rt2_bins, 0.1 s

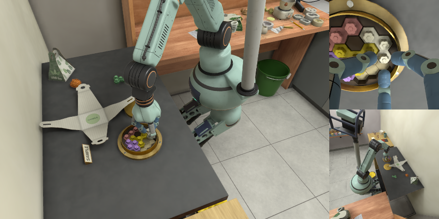R 339 313 44, -6 1 -100, -90 43 6, 22, tips 0 -20 147, 16 10 147, -16 9 146. Base. Camera 445 844 706, -20 -67 -71, -96 29 0

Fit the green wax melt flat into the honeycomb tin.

0 129 121 132 131 120 120 211 128 128 128 128 128 128 128 128 128 128 128 128
